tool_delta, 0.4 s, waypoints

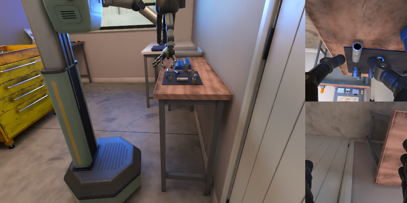R 49 65 605, 0 100 0, -5 0 100, 126, tips 0 -75 145, 23 74 147, 0 74 147, -23 74 147. L 97 292 1153, -10 76 -64, 99 1 -14, 32, tips 0 25 145, 23 -102 129, 0 -24 147, -23 -103 129. Base. Camera 1128, -2 44 90, 100 5 0

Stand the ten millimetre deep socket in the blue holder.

R500500500500500500500 L514499514500501500492t500497500i500500500m500505499r500500501 B500500500
